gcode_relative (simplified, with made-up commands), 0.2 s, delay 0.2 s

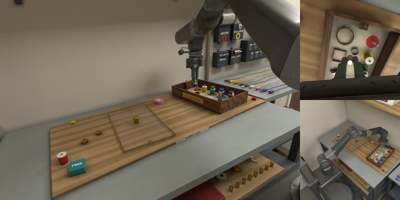R 744 -240 109, 0 0 -100, 42 -91 0, 16. Base. Camera 27 353 381, 85 -37 -38, -44 -90 -9

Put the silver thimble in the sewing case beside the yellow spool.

G91 G1 X0.0 Y-1.9 Z-19.6 A0.0 B0.0 C0.0 S11.6
